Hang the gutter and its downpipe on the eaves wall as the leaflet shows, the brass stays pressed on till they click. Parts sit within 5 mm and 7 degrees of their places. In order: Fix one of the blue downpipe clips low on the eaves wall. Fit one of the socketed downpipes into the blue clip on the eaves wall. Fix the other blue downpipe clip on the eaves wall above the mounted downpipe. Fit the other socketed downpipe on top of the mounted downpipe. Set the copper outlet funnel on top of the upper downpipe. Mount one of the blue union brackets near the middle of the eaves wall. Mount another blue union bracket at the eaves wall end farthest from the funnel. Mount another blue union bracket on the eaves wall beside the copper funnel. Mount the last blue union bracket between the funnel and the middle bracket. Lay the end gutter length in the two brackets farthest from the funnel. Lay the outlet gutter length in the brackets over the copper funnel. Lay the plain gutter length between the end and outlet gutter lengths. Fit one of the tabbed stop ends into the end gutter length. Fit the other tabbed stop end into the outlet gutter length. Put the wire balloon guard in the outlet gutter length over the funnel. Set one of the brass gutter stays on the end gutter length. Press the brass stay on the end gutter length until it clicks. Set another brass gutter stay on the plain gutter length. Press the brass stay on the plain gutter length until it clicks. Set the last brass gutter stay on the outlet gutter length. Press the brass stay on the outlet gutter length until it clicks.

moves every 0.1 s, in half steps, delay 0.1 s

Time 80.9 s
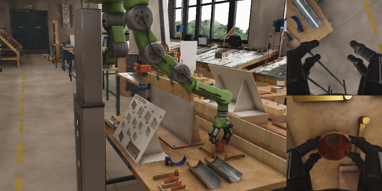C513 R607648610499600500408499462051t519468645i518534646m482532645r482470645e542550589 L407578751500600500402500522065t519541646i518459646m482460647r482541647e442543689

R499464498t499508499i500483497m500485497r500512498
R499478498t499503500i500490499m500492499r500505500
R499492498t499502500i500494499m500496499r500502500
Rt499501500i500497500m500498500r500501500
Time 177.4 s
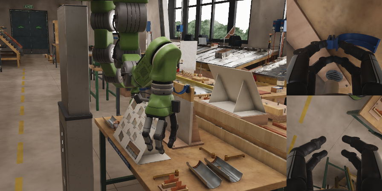C513 R513580434500600500553500585033t518476646i518525647m482524647r482476646e493540504 L492648714514599499402514514020t519516645i518480647m482495641r482504640e458563646

L496486501
hold
hold
hold
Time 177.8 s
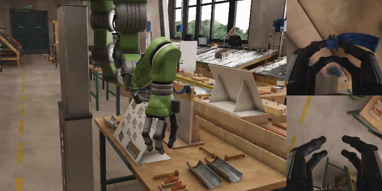C513 R513580433500600500553500585033t518476646i518525647m482524647r482476646e493540504 L491645714514599499402514514020t519516645i518480647m482495641r482504640e457563645

L501474502
L502444501500498500500
L509418502501496502500
L514402504499494502500
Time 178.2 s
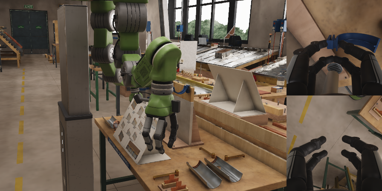C513 R513580434500600500553500585033t518476646i518525647m482524647r482476646e493540504 L492639714514599499402514513020t519516645i518480647m482495641r482504640e457562644

L517392508498494501500
Re500502500 L519392509498494501500e510464514
L519392509498494501500
L519392509498494501500
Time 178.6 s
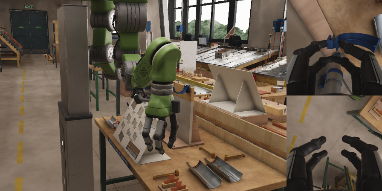C513 R513580434500600500553500585033t518476646i518525647m482524647r482476646e493540504 L495616716513599500401513509020t519516645i518480647m482495641r482504640e458557645

L519394509498494501500i501553459
L522392510499492502500
L526392511497488503500
L532396516497482503500
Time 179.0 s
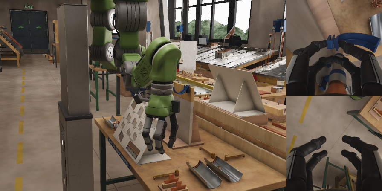C513 R513580434500600500553500585033t518476646i518525647m482524647r482476646e493541504 L500593717512599500401512503020t519516645i518480647m482495641r482504640e461549649

L541398519499476504500
L546404522499472504500
L550408521501466504500
L547418519501466504500
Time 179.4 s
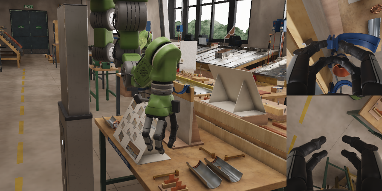C513 R513580434500600500553500585033t518476646i518525647m482524647r482476646e493540504 L509571721509600501401509486020t519516645i518480647m482495641r482504640e469536658

L542438515501472504500
L534464509501478502500
L520498504t499464478i501553459
L507520504i501553459
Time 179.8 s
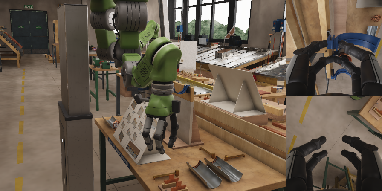C513 R513580434500600500553500585033t518476646i518525647m482524647r482476646e493540504 L519557725506600503407506465020t519516645i518480647m482495641r482504640e476526664

L501520502i501554458
Li501554458
L498500499502498499500i501553458
Li501553458
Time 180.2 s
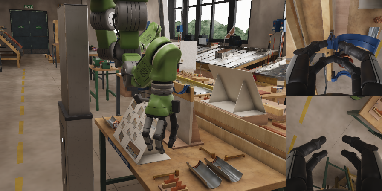C513 R513580434500600500553500585033t518476646i518525647m482524647r482476646e493540504 L520561725506600503407507464020t518516645i518480647m482495641r482504640e477529664

L498498499500500500500i501553459
Li501553459
L498498501
hold
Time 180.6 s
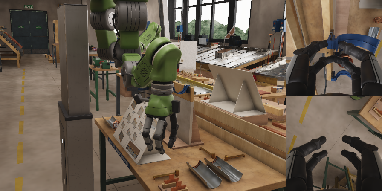C513 R513580434500600500553500585033t518476646i518525647m482524647r482476646e493540504 L520561725506600504407507463020t518516646i518480646m482495641r482504640e477529664

L498504501498498501500
L498508499
L498510499498498501500
L498510499498496501500
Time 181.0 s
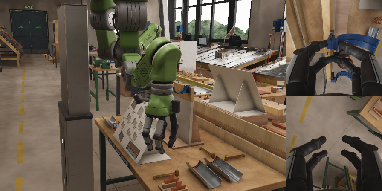C513 R513580434500600500553500585033t518476646i518525647m482524647r482476646e493540504 L520562725505600503408506462020t518516646i518480646m482495641r482504640e477529664

L498510499
L498510499
L498510499e499502498
L498510501e499500498
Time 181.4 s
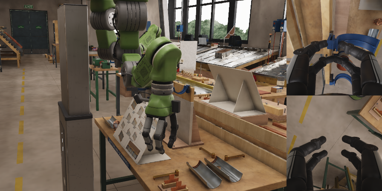C513 R513580434500600500553500585033t518476646i518525647m482524647r482476646e493540504 L520564725505600502408505460020t518516646i518480646m482495641r482504640e477531664

L498510499e500504500
L498510499e500506500
L498508499e500504500
L498510499e500504500
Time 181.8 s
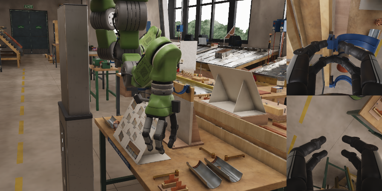C513 R513580434500600500553500585033t518476646i518525647m482524647r482476646e493540504 L520567725505600502408505460020t518516646i518480646m482495641r482504640e477532664

L498510499e500504500
L498510499e500504500
L498510501e499502498
L499512498
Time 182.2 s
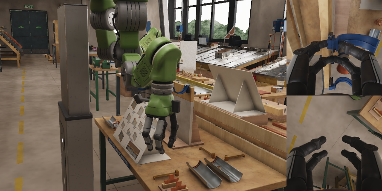C513 R513580434500600500553500585033t518476646i518525647m482524647r482476646e493540504 L520569725505600502408505460020t518516646i518480646m482495641r482504640e477533663

L498510499
L498510499
L498510501
L498510501
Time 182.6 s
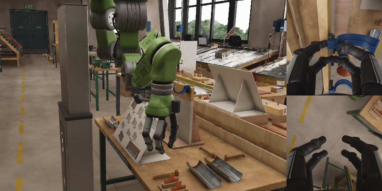C513 R513580434500600500553500585033t518476646i518525647m482524647r482476646e493540504 L520572725505600502408505460020t518516646i518480646m482495641r482504640e476534663

L498508499
L498506499
L498504499
hold
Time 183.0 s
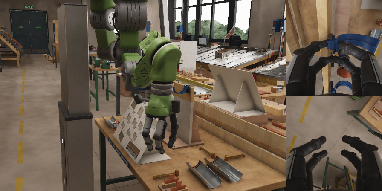C513 R513580433500600500553500585033t518476646i518525647m482524647r482476646e493540504 L520573725505600503408506461020t518516646i518480646m482495641r482504640e476535663

hold
R498500501t500494500i500506500m500506500r500494500 L498506499t500480491i500532484m500521488r500480488
Rt500489500i500511500m500512500r500488500 Lt500499500i500501500m500501500r500499500
Rt500484500i500516500m500516500r500484500 Lt500501500i500499500m500499500r500501500
Rt500483500i500518500m500518500r500482500e499490502 L498504499i500499501e500504500
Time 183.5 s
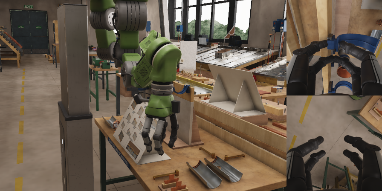C513 R513580433500600500553500585048t518468646i518532647m482532647r482468647e493541504 L520573725506600503408506460023t518519646i518480646m482493642r482505641e476535663

R498496501t500482500i500519500m500519500r500482500 Lt500501499i500498500m500499499r500501499
Rt500486500i500515500m500516500r500485500 L498502501t500501499i500498500m500499499r500501499
R498498501t500491500r500490500 Lt500505500i500495501m500490503r500511503
R501498502500502500500 L498496499t501506500i500494501m500487504r500514504
